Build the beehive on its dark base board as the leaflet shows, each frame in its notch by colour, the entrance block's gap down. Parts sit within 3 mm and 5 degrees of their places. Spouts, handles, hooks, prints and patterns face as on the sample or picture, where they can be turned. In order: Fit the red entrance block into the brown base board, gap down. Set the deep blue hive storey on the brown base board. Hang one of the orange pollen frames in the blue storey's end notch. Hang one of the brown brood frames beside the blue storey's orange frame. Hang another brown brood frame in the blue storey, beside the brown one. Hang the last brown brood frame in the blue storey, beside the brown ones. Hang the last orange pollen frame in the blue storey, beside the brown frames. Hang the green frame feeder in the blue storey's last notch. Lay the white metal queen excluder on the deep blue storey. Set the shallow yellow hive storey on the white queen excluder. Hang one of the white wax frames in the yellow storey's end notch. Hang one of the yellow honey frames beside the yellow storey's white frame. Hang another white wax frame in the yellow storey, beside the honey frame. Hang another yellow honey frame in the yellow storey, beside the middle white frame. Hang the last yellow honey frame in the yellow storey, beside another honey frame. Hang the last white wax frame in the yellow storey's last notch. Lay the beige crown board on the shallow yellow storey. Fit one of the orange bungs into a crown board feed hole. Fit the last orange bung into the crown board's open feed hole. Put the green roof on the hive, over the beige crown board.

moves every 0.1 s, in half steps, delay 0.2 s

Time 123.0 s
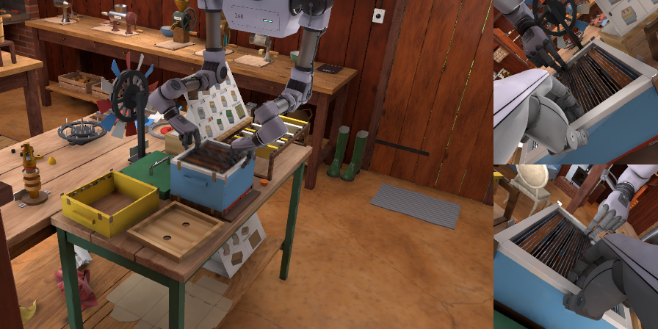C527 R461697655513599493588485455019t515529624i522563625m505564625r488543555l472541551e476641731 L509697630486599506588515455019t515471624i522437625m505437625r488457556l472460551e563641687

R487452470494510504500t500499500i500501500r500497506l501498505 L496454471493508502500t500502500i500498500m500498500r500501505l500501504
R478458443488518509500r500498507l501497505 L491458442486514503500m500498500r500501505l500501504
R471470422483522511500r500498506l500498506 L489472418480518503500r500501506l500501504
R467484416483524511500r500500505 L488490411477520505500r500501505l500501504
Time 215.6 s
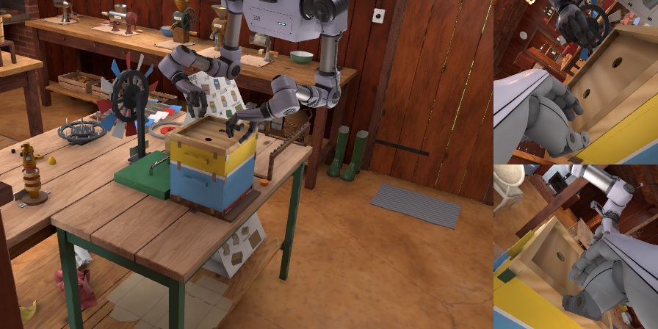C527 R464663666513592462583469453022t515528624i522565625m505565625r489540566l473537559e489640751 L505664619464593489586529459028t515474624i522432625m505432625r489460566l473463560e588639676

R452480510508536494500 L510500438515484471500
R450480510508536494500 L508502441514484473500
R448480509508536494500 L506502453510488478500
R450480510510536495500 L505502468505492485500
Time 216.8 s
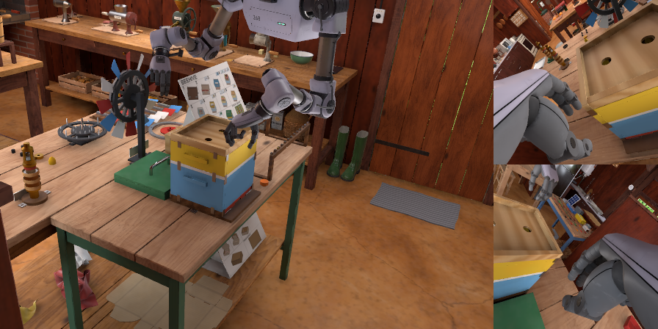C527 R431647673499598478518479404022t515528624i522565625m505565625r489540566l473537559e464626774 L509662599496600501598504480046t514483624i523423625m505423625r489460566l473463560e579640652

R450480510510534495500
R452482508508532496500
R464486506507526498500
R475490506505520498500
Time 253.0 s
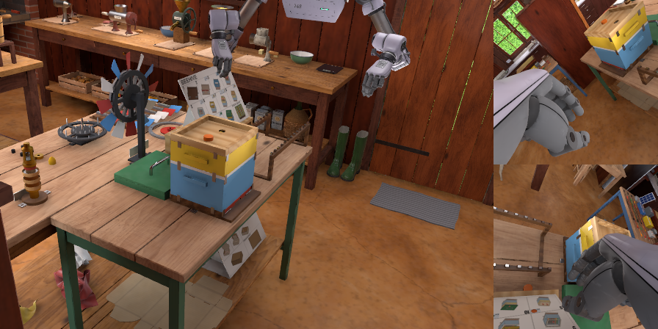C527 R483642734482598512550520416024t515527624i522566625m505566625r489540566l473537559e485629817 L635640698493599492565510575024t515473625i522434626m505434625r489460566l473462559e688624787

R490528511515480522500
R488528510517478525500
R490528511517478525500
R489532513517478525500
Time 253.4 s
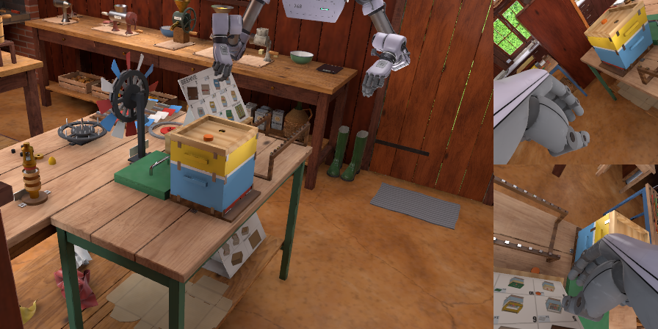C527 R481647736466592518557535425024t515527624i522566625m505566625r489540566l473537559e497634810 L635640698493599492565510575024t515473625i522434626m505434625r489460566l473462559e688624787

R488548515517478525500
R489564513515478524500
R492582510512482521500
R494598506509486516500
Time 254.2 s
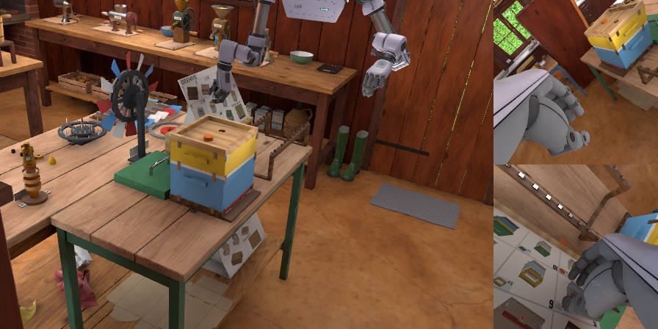C527 R476674740436574521559565451024t515527624i522566625m505566625r489540566l473537559e520640810 L635640698494599492565510575024t515473625i522434626m505434625r489460566l473462559e688624787

R500528500500500500500
hold
hold
hold
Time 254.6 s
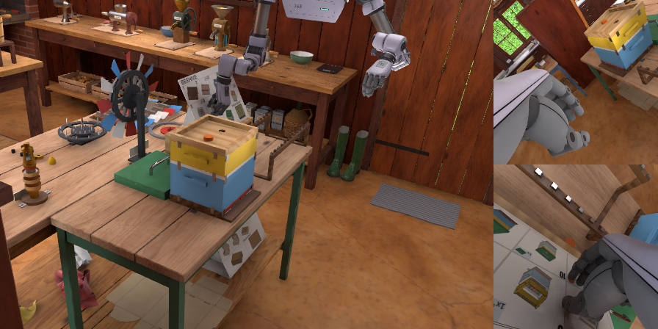C527 R475687740435573521559565452024t515527624i522566625m505566625r489540566l473537559e521640812 L635640698493599492565510575024t515473625i522434626m505434625r489460566l473462559e688624787

hold
hold
R498500499
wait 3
Rt504502500i500505501m500501500
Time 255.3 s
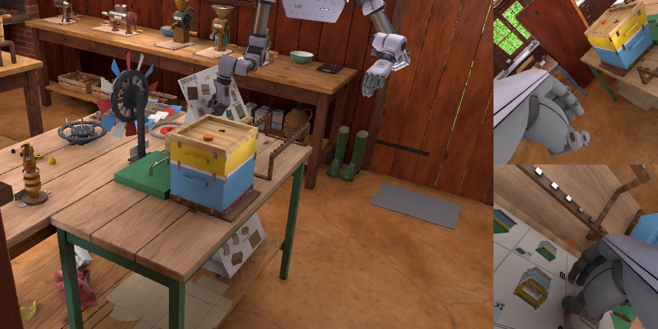C527 R475687740435573520559565452024t515527624i522566625m505566625r489540566l473537559e521640812 L635640698493599492565510575024t515473625i522434626m505434625r489460566l473462559e688624787

Rt527513497i502523501m500512503r500499507l500500501
Rt546532485i505552491m500545502r500508533l500500514
Rt545549469i506562478m500564493r497550553l496525541
Rt520557458i505547475m500568474r492594531l486568535
Rt493547464i503525481r491594495l483583507
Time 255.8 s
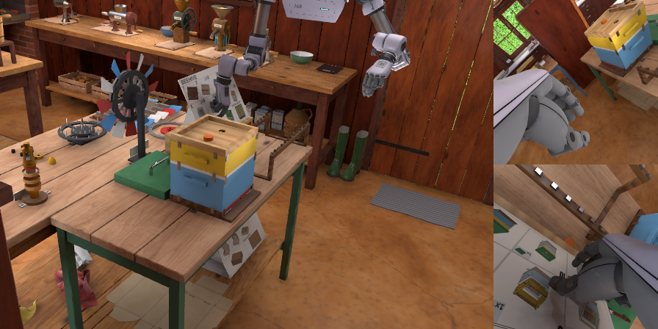C527 R475687740435573520559565452038t554548617i526605623m505596630r489541589l473536569e521640812 L635640698493599492565510575024t515473625i522434626m505434625r489460566l473462559e688624787

Rt486527480i501510490
Ri501504495m500507493r498518484
Rt495503498i500500499m500503497l499505494
R500512500i500499500
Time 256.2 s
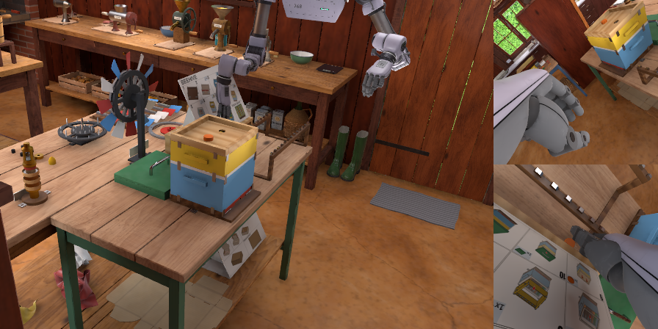C527 R475687740435573520559565452029t559602575i530641600m505651604r480642600l456620588e521640812 L635640698493599492565510575024t515473625i522434626m505434625r489460566l473462559e688624787

R499538502i500503496r500501499
R501562503500502500500
R502574501
R503576499499500502500
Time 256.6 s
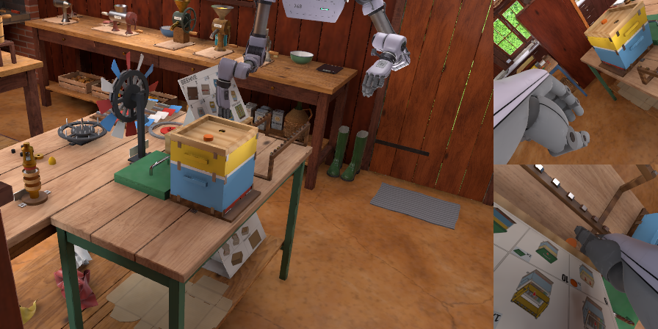C527 R475692741435573521558565452027t555604574i530639602m505653602r480644597l456622585e521640812 L635640698493599492565510575024t515473625i522434626m505434625r489460566l473462559e688624787

R503568499501498504500
R504550499504498508500
R505522498506500513500
R506506496507500515500
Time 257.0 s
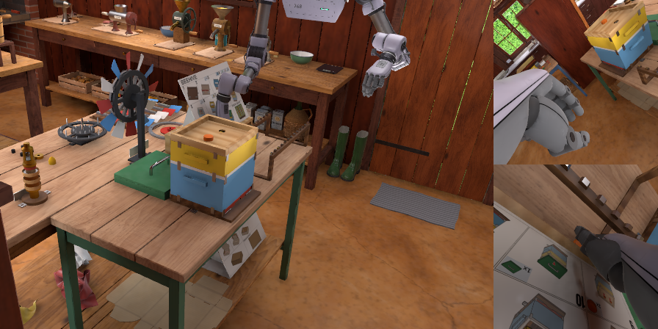C527 R476708741433571522557567452028t555604574i530640601m505653602r480645597l456622585e523640810 L635640698493599492565510575024t515473625i522434626m505434625r489460566l473462559e688624787

R505502498507500515500
R505500498507500515500
R505500498507500515500
R508500496508500513500
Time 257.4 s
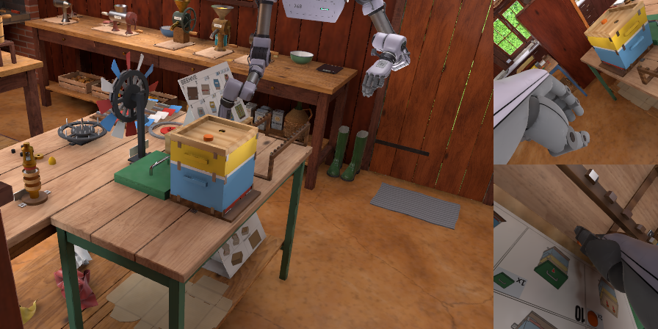C527 R476709740426562526548576456028t555604574i530640601m505653602r480645597l456622585e527640806 L635640698493599492565510575024t515473625i522434626m505434625r489460566l473462559e688624787

R507502498508500513500
R505502498507500515500
R506502496507498515500
R506500496507498515500
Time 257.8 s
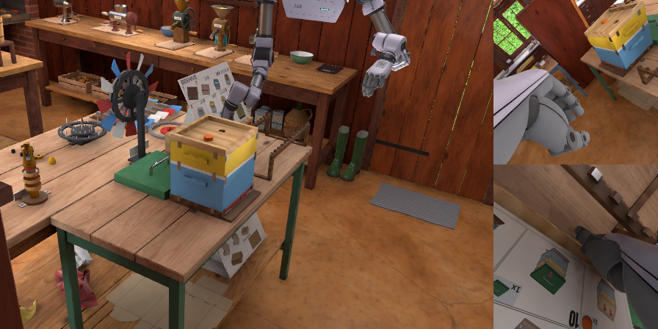C527 R477709740420552529540583461028t555604574i530640601m505653602r480645597l456622585e531639803 L635640698493599492565510575024t515473625i522434626m505434625r489460566l473462559e688624787

R505502498508500513500
R505502498508500513500
R505500498507500515500
R505506498506500513500
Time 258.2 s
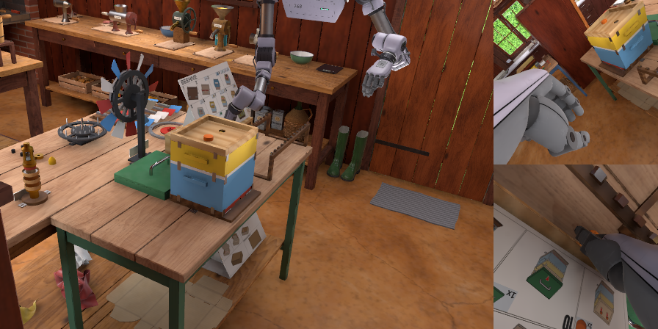C527 R478709739415541532530589466028t555604574i530640601m505653602r480645597l456622585e533638799 L635640698493599492565510575024t515473625i522434626m505434625r489460566l473462559e688624787

R504512499505500510500
R503516499
R502520501
R498516499
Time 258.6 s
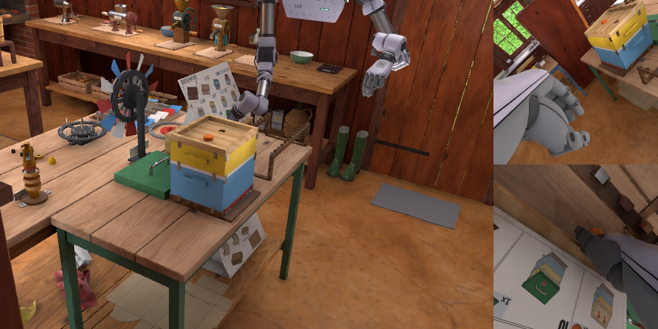C527 R479711739411531533522593470028t555604574i530640601m505653602r480645597l456622585e534637795 L635640698493599492565510575024t515473625i522434626m505434625r489460566l473462559e688624787

R499508502500500500500
hold
hold
Rm500504495
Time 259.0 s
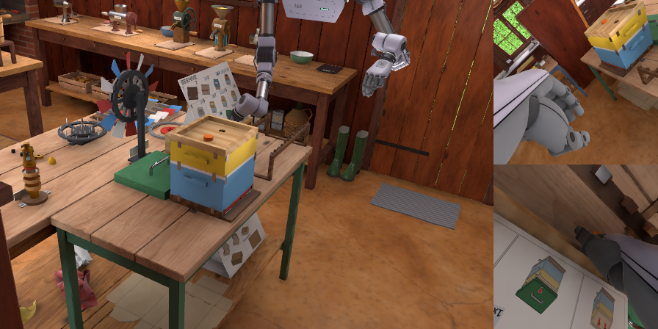C527 R479713738411532533522593469026t555604574i530640601m505650605r480645597l456622585e534636793 L635640697493599492565510575024t515473625i522434626m505434625r489460566l473462559e688624787

R501506504503500499500m500505495
R502508507500500494500i500499500
R503510510497500490500i500503496m500506494
R505510510496500488500m500507491
R504512512497500486500m500509489
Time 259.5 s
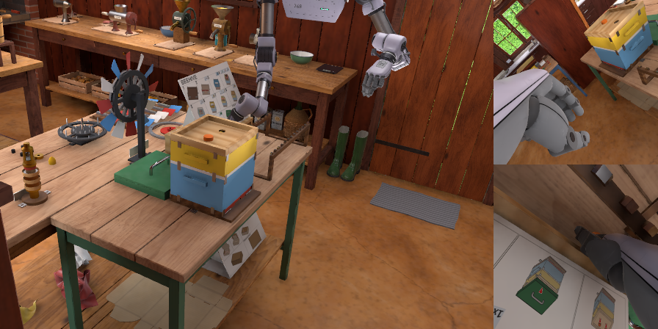C527 R479713738412534533524592468026t555604574i530640602m505649607r480645597l456622585e534637794 L635640697493599492565510575024t515473625i522434626m505434625r489460566l473462559e688624787

R504512512496500488500m500507491
R504512512498500489500m500506491
R504514512498500489500m500502496
R504514512498500489500i500499500m500504494
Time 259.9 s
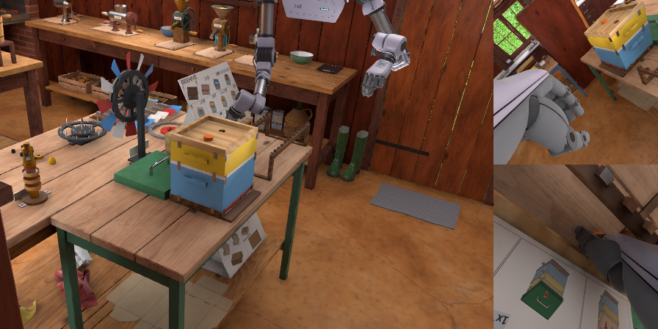C527 R479714739416545530533587463028t555604574i530640601m505653603r480645597l456622585e533638799 L635640697493599492565510575024t515473625i522434626m505434625r489460566l473462559e688624787

R505514510498500489500i500503496
R505512510498498489500
R505512510500498489500
R505512510499500491500m500501499
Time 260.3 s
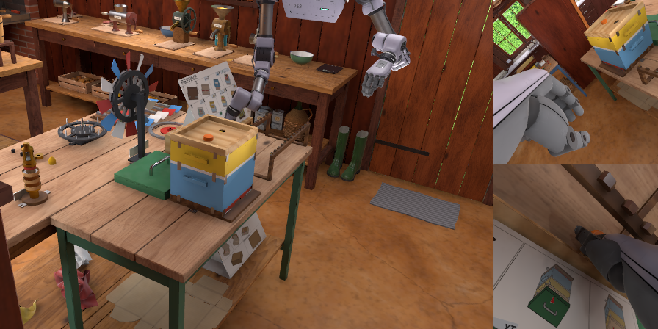C527 R480716740421554528541581459028t555604574i530639603m505655600r480645597l456622585e532639803 L635640697493599492565510575024t515473625i522434626m505434625r489460566l473462559e688624787

R505512510497500490500i500499500
R505514510496500488500i500503496m500499501
R504514508498500489500m500499502
R504512508497500490500m500499502
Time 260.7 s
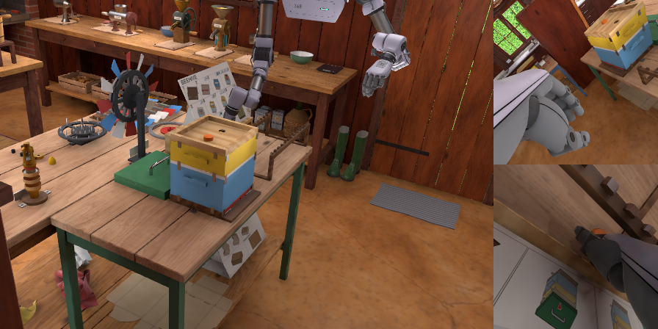C527 R481718742426562525548575456030t555604574i530640601m505657597r480645597l456622585e531640806 L635640697493599492565510575024t515473625i522434626m505434625r489460566l473462559e688624787

R506512508495500490500m500498503
R507512509496500488500
R506512506496500488500i500499500m500498503
R506512506495500490500i500503496m500498503
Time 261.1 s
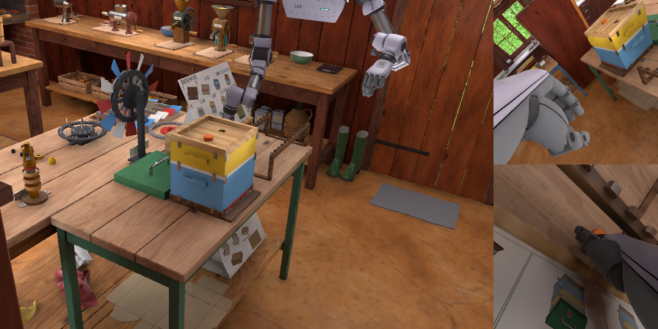C527 R482721743432570522555568452030t555604574i530641601m505657598r480645597l456622585e528640809 L635640698493599492565510575024t515473625i522434626m505434625r489460566l473462559e688624787

R506512506495498490500m500498503
R508512507496498488500m500497503
R509512505496500488500
R509512505496500488500i500499500m500498502
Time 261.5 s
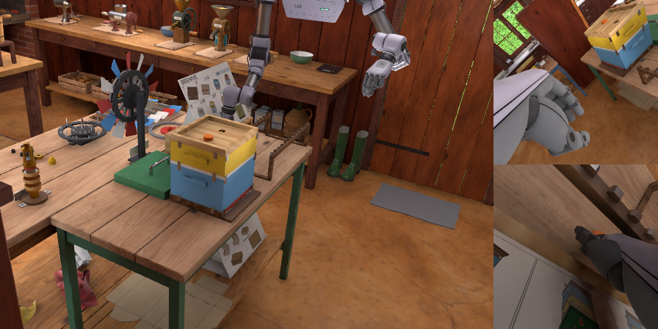C527 R484723743439577518561561449029t555604574i530640601m505655601r480645597l456622585e526640812 L635640698493599492565510575024t515473625i522434626m505434625r489460566l473462559e688624787

R509512505495500490500i500503497m500499501
R507512505495500490500
R507512505497498490500
R507512505497498490500i500500499
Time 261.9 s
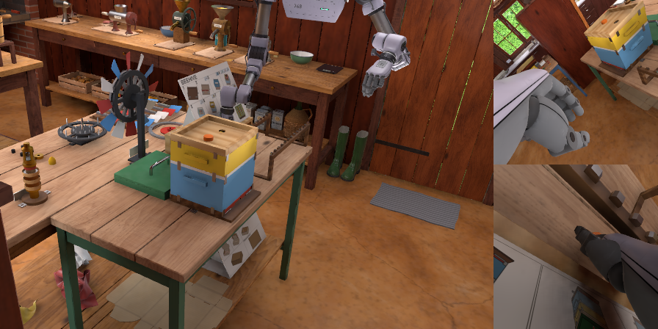C527 R486726744446583515566552446027t555604574i530639602m505653602r480645597l456622585e524641814 L635640698493599492565510575024t515473625i522434626m505434625r489460566l473462559e688624787

R509510505497500490500i500500499
R507502505498500495500i500500499
R501488503i500503496
R498480499503500503500
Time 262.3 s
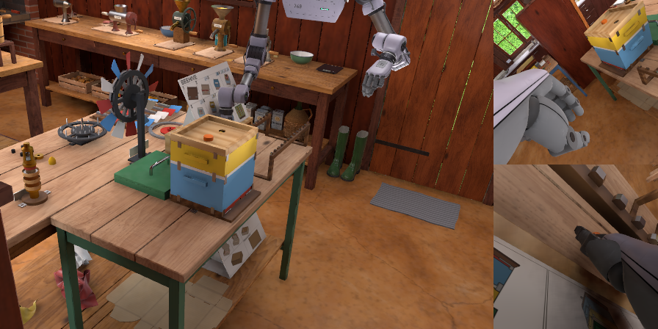C527 R488728744453588512570545445028t555604574i530640601m505653602r480645597l456622585e522641815 L635640698493599492565510575024t515473625i522434626m505434625r489460566l473462559e688624787

R493480495507500511500m500500499
R492480493507500515500m500501499
R491480495509500516500
R489482494508500518500
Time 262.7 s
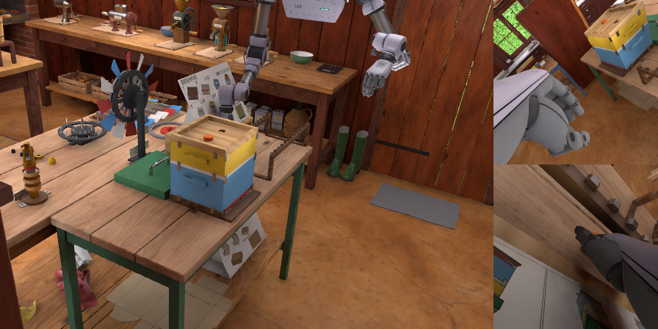C527 R487725745450586513569548446028t555604574i530640601m505652603r480645597l456622585e523641816 L635640698493599492565510575024t515473625i522434626m505434625r489460566l473462559e688624787

R491484495508500518500
R491482497509500516500
R491482497509500516500
R487476506506500513500
